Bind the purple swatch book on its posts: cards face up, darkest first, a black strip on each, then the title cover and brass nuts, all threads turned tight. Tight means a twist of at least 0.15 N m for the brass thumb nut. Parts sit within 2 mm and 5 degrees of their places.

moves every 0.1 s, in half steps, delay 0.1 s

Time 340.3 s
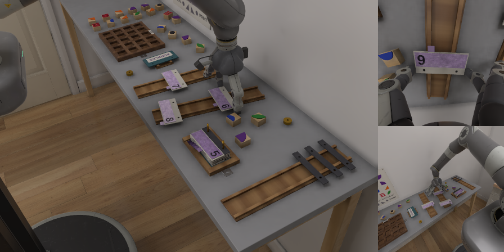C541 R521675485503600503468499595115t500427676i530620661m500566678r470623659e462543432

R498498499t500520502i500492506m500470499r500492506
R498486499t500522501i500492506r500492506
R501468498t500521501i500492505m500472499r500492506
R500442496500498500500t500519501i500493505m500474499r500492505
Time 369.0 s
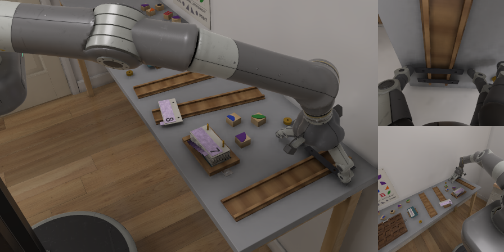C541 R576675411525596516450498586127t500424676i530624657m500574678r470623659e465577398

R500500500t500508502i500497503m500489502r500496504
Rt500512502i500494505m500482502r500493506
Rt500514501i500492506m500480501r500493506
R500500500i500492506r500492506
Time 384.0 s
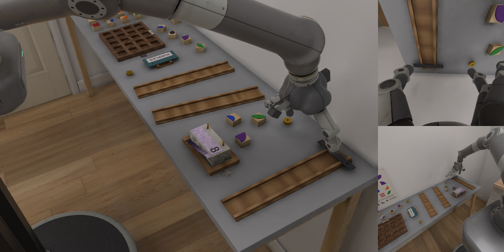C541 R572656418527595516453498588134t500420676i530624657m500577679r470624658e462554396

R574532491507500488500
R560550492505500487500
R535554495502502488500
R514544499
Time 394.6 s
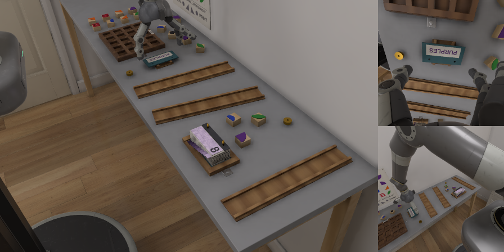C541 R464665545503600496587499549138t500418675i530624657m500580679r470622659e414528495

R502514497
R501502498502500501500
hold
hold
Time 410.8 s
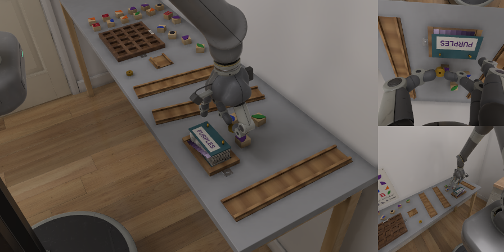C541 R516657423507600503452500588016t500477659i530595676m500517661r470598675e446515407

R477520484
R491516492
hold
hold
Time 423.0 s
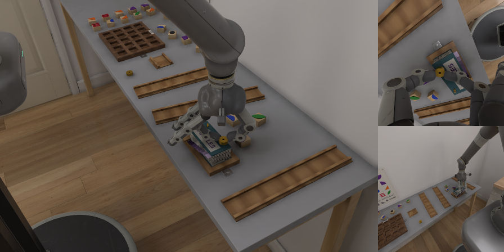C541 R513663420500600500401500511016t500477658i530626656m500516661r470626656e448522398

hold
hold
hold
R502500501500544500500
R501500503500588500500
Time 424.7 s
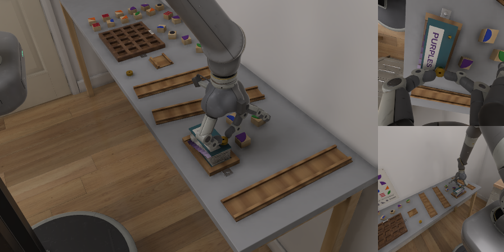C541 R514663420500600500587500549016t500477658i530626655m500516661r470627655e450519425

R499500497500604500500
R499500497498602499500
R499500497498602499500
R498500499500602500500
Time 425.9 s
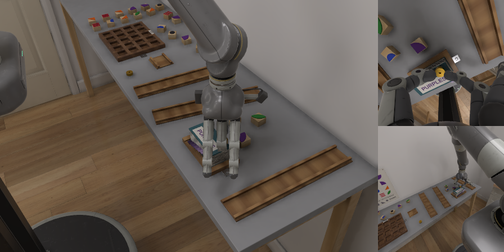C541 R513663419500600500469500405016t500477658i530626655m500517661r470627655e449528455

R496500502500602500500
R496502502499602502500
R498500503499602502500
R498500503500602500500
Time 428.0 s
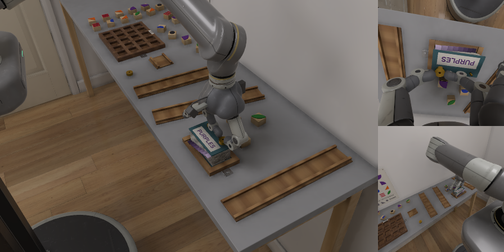C541 R513663421500600500433500575019t500475658i530626655m500518661r470625657e446550478

R500500496500394500500i500499501m500508500r500501499
R500500496500392500500t500498500m500506499r500501499
R499498497500392500500r500503497
R498498499500392500500t500501500i500499501m500501499r500503497e504464468
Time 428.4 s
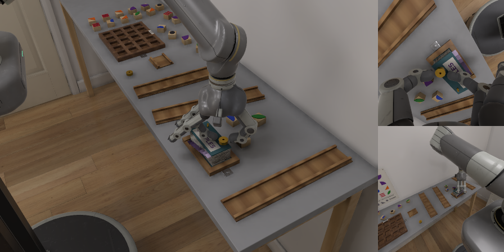C541 R513663420500600500400500502030t500472658i530625656m500525660r470624658e448540470

R499500497500392500500t500501500r500502498
R501500498500392500500
R503498499500392500500
R500498500500390500500
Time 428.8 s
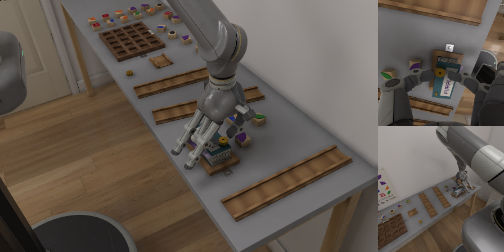C541 R513663420500600500432500427029t500473658i530625657m500525660r470623658e449532461

R500500500500392500500
R501500498500392500500
R501500498500392500500
R502498501500392500500
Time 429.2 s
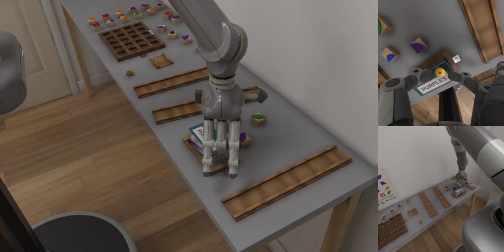C541 R514663420500600500509500400029t500473658i530625657m500525660r470623658e449526451

R502500501500392500500
R502500501502392501500
R500500500502394501500
R500498500500392500500
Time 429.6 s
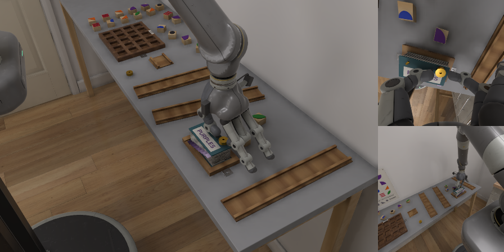C541 R514663420500600500586500448029t500473658i530625657m500525660r470623658e450521440

R499500502500392500500
R501500503500392500500
R500500500500392500500
R498500499500392500500
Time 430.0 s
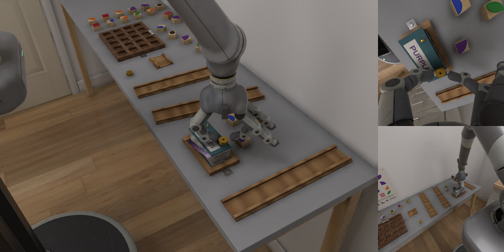C541 R514663420500600500598500519029t500473658i530625657m500525660r470623658e450519429

R499500502500392500500
R499500502499392502500
R499500502499392502500
R498500499502394501500
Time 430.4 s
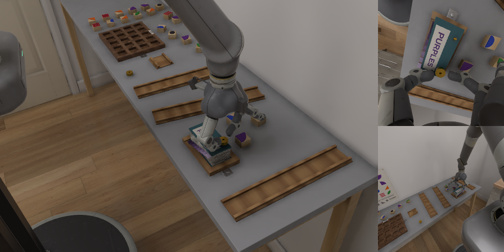C541 R514663421500600500542500591029t500473658i530625657m500525660r470623658e450519420

R498500499502394501500
R498500499500392500500
R499500502500392500500
R497500501500392500500
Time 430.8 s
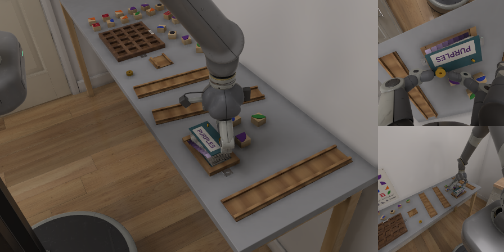C541 R513663421500600500471500596029t500473658i530625657m500525660r470623658e450519410

R498500499500392500500e498506467
R498500499500400500500
R500500500500438500500
hold
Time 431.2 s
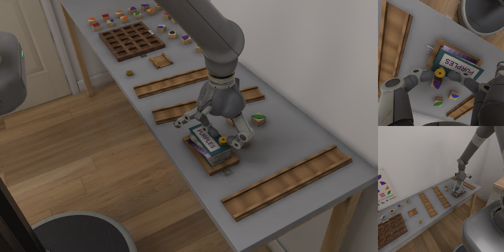C541 R513663420500600500417500555029t500473658i530625657m500525660r470623658e449521403

hold
hold
R500500500500492500500t500505500m500495500r500501499
R500500500500482500500
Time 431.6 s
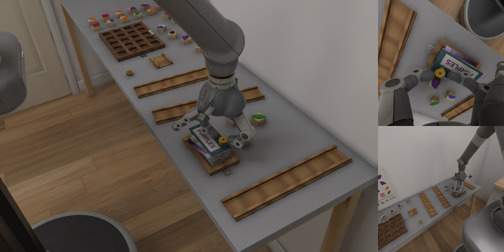C541 R513663420500600500415500553027t500474658i530625657m500524660r470623658e449521403

R500500500500482500500m500495500
R500500500500486500500t500503500m500495500r500502498
R500500500500496500500t500503500m500495500
R498500499500506500500t500498500m500495500
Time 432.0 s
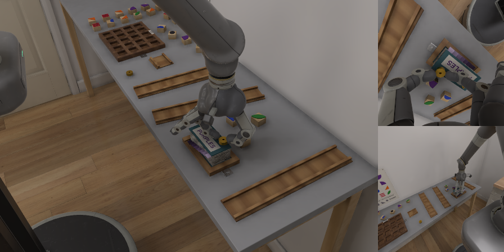C541 R513663420500600500410500544017t500478658i530625657m500518660r470622660e449521402

Rt500499500m500499500
R500500500t500505497i500497503m500492496r500501499
Rt500511495i500493506m500485491r500498502
Rt500514492i500493506m500479486r500494505
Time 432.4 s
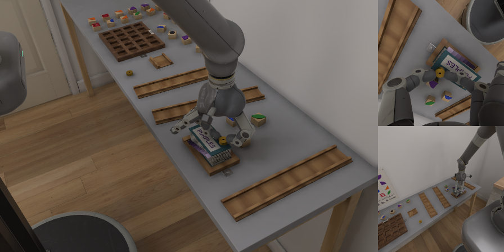C541 R513663420500600500411500546016t500477658i530622659m500517660r470620661e449521402

Ri500504496r500505496
Rr500505496
Rr500505496
Rr500504496
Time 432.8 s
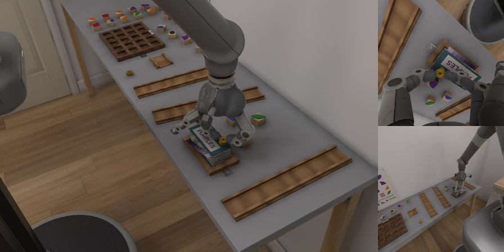C541 R513663420500600500411501546016t500478658i530625656m500517660r470623659e449521402

Rr500504496
hold
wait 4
R499500502500546500500
R499500502502590501500
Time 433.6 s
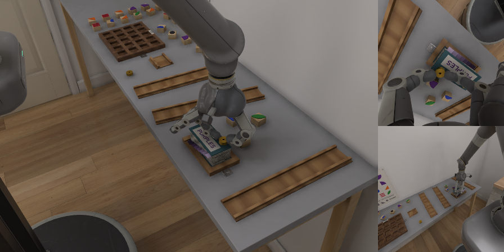C541 R513663420500600500414501550016t500478658i530626655m500517660r470624658e449521404

R501500503502602501500
R502500501500602500500
R502500501499604502500
R502500501500604500500
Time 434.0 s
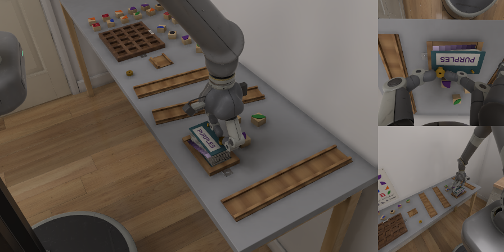C541 R513663421500600500475500597016t500478658i530626655m500517660r470624658e450519412

R502500501500602500500
R501500498500602500500
R501500498500602500500
R501500498500604500500
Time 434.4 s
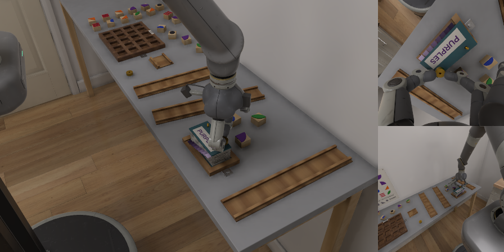C541 R514663421500600500552500586016t500478658i530626655m500517660r470624658e450519420

R501500498500604500500
R501500498500602500500
R501500498500602500500e497504549
R498500499498602499500
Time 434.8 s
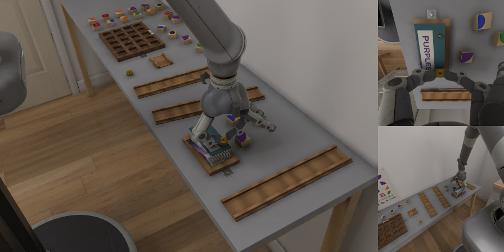C541 R514664420500600500599500513016t500478658i530626655m500517660r470624658e450520430

R498500499498602499500
R498500499500602500500
R498500499500602500500
R498500499498604499500
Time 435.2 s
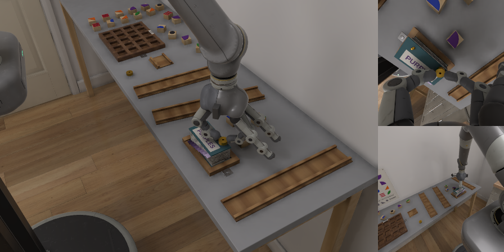C541 R514663420500600500579501439016t500478658i530626655m500517660r470624658e450522440

R498500499498602499500
R498500499500602500500
R498500499500602500500
R497500501498602499500
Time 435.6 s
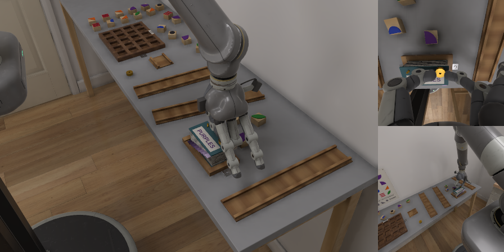C541 R514664420500600500521501402016t500478658i530626655m500517660r470624658e450526450

R497500501498604499500
R497500501500602500500
R497500501500602500500
R497500501500602500500
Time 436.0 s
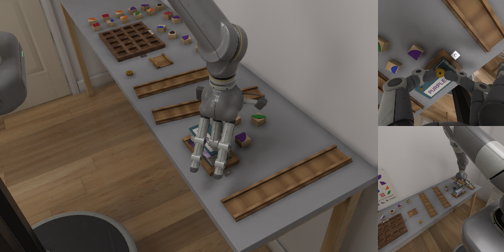C541 R513664420500600501445500416016t500478658i530626655m500517660r470624658e449531460

R496500502499602502500
R498500503499604502500
R498500503500604500500
R499500502498602499500
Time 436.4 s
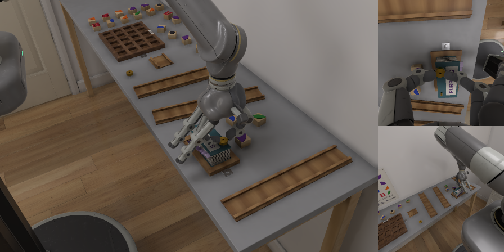C541 R513664420500600500402500481016t500478658i530626655m500517660r470624658e448539469

R499500502499602502500
R501500503499602502500
R501500503500602500500
R499500502500596500500
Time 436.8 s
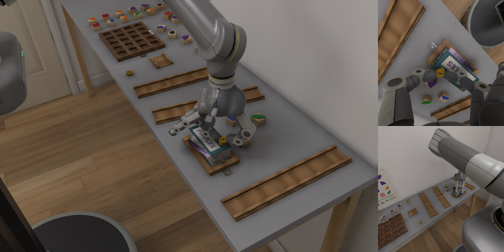C541 R513664420500600500417500556016t500478658i530626655m500517660r470624658e446549477

R500500500500558500500
R500500500500520500500
hold
hold
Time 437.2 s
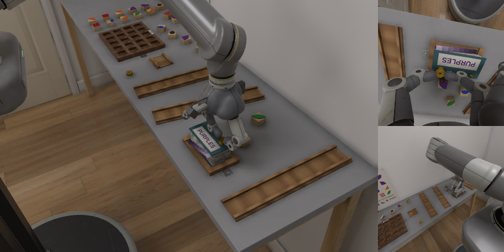C541 R513664420500600500444500583016t500478658i530626655m500517660r470624658e446552479

R500498500500502500500t500510494m500483490
R500498500500504500500t500504498m500494497r500501499
R500498500500500500500t500499500m500501500r500501500
R500500500500488500500t500498500m500502500
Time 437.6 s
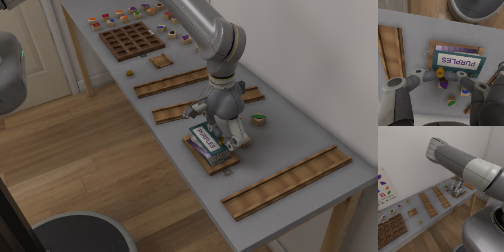C541 R513664420500600500445500583016t500477658i530626655m500517660r470624658e446552479

R500500500500450500500t500496500m500504500r500501499
R498500499500410500500t500495500m500506500r500500501
R499498497500394500500i500499501m500507500r500501500
R499498497500392500500m500505500
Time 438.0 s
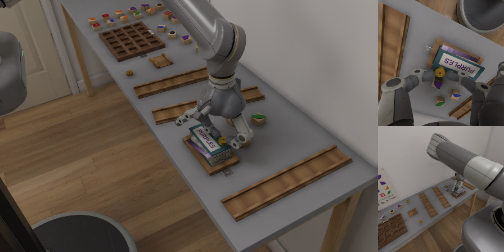C541 R513664420500600500413500549024t500474658i530626655m500522660r470625657e447545474

R499500497499392502500t500499500
R499500497499392502500i500499501
R501498498500390500500
R501498498500392500500
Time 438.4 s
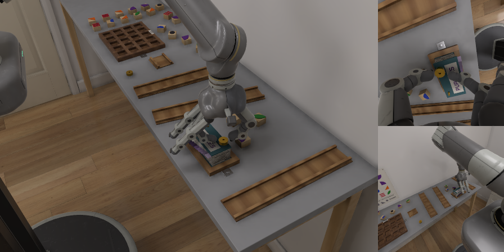C541 R513664420500600500405500468030t500472658i530625656m500525661r470624657e448535465

R500500500500392500500t500501500
R500500500502392501500e506472457
R501500498502392501500
R501500498500392500500
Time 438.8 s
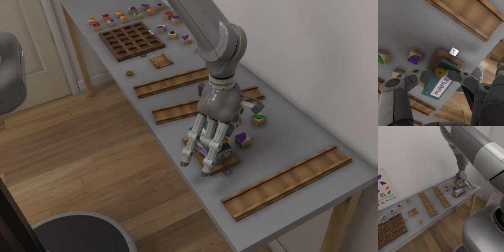C541 R513664420500600500460500408029t500473658i530625657m500525661r470625657e449529456

R502498501500392500500
R502498501500392500500
R500500500500392500500
R500500500500392500500
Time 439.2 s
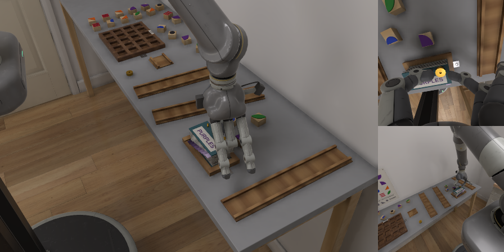C541 R514664420500600500542500409029t500473658i530625657m500525661r470625657e450523445

R500500500500392500500
R502500501500392500500
R500500500501394503500
R500498500501394503500
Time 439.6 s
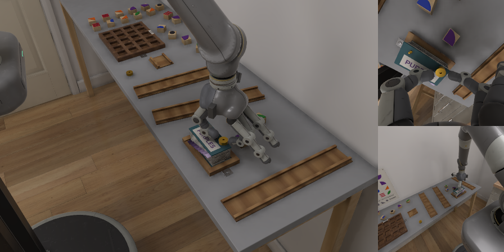C541 R514664420500600500596500470029t500473658i530625657m500525661r470625657e450520434

R499500502500392500500
R501500503501392498500
R499500502500392500500
R500500500500392500500
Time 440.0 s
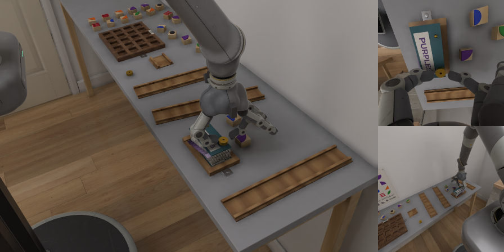C541 R514664420500600500580500560029t500473658i530625657m500525661r470625657e450519424

R497500501502394501500
R497500501500394500500
R498500499500392500500
R500500500499392502500
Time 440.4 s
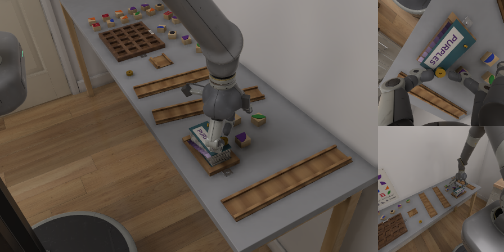C541 R514664421501600500520500598029t500473658i530625657m500525661r470625657e450519414

R498500499500392500500
R497500501500392500500
R498500499500392500500e500506468
R500500500500400500500
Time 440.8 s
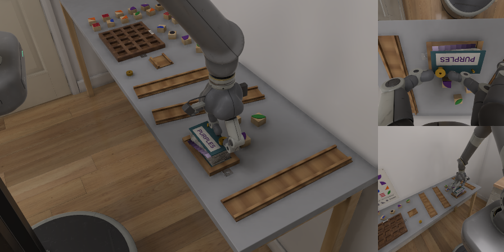C541 R513663420500600500440500580029t500473658i530625657m500525661r470625657e449520406

R500500500500440500500
R498500499500480500500
hold
hold
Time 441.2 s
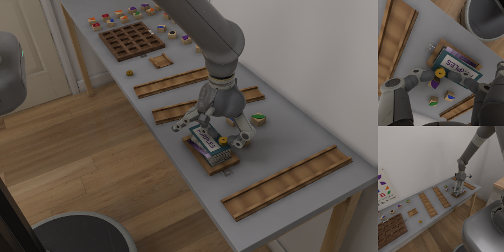C541 R513664420500600500415501552029t500473658i530625657m500525661r470625657e449521403

R502500501500492500500t500504500m500495500
R500500500500482500500t500505500
R500500500500482500500m500494500
R500500500500488500500t500503500m500494500
